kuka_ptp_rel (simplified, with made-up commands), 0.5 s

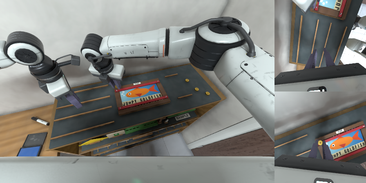R joints 93 -11 -101 70 -97 81 -84, 482 109 65, 24 -6 -97, -24 -97 0, 19. L joints 94 65 -96 124 90 -87 6, 372 267 87, 0 0 -100, -80 -61 0, 30. Torso joints 320. Base. Head 0 54. Camera 143 0 487, 58 0 -81, 0 -100 0

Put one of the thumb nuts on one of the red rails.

R: PTP_REL {A1 -0.57, A2 0.03, A3 -0.39, A4 -1.62, A5 -0.19, A6 -0.65, A7 -1.48}
R: GRIP(0.1)
